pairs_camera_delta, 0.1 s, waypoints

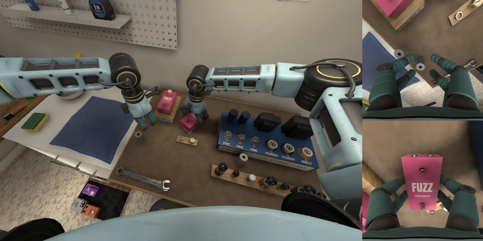R 57 -13 627, 0 56 83, 70 59 -40, 54, tips 19 -35 131, 19 35 131, -19 35 131, -19 -35 131. L -137 5 515, 0 56 83, 61 65 -45, 29, tips 19 23 131, 19 -23 131, -19 -23 131, -19 23 131. Base. Camera 550, 0 -56 -83

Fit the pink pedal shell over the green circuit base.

R: position x=+0 y=+2 z=+4 rotation rx=-0.3 ry=-0.6 rz=-0.5 grip=-15 thumb thumb_x=+0 thumb_y=+16 thumb_z=-2 index index_x=+0 index_y=-26 index_z=-6 middle middle_x=+0 middle_y=-25 middle_z=-5 ring ring_x=+0 ring_y=+26 ring_z=-6 | L: position x=+0 y=+0 z=+1 grip=+1 thumb thumb_x=+0 thumb_y=+0 thumb_z=+0 index index_x=+0 index_y=+0 index_z=+0 middle middle_x=+0 middle_y=+0 middle_z=+0 ring ring_x=+0 ring_y=+0 ring_z=+0 | base forward=+0 left=+0 turn_left=+0.0
